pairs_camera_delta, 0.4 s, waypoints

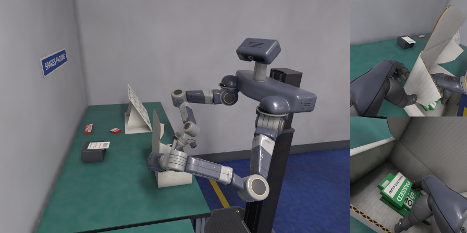R -27 271 1239, -5 93 37, -95 7 -31, 96, tips 15 -12 123, 21 104 125, 4 105 125, -13 107 121, -28 105 102. L -60 204 1060, 19 34 92, 96 12 -24, 45, tips 12 -16 124, 21 -76 125, 4 -77 125, -13 -77 121, -27 -79 109. Base. Camera 1552, 1 -93 -38

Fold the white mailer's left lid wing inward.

R: position x=+1 y=+9 z=+7 rotation rx=+0.5 ry=+0.1 rz=-1.6 thumb thumb_x=+2 thumb_y=+1 thumb_z=+0 index index_x=+0 index_y=+2 index_z=-1 middle middle_x=+1 middle_y=+4 middle_z=+1 ring ring_x=+0 ring_y=+0 ring_z=+0 little little_x=+0 little_y=+0 little_z=+0 | L: position x=-10 y=-49 z=+17 rotation rx=+13.5 ry=+1.8 rz=-3.8 grip=+1 thumb thumb_x=+6 thumb_y=+3 thumb_z=+0 index index_x=+0 index_y=-1 index_z=+0 middle middle_x=+0 middle_y=+0 middle_z=+0 ring ring_x=+0 ring_y=+0 ring_z=+0 little little_x=+0 little_y=+0 little_z=+0 | base forward=+0 left=+0 turn_left=+0.0
